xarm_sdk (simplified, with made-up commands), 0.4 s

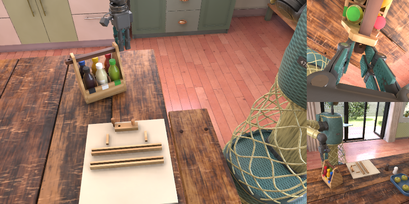R 723 -439 203, -1 0 -100, 8 -100 0, 24. Camera 941 412 741, -27 -65 -71, -92 39 0
arm.set_servo_cartesian([722.9, -439.0, 203.0, 179.9, 0.5, 4.5])
arm.set_gripper_position(180)

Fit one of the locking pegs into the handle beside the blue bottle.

arm.set_servo_cartesian([722.3, -439.0, 206.9, 179.8, 0.3, 4.5])
arm.set_gripper_position(242)
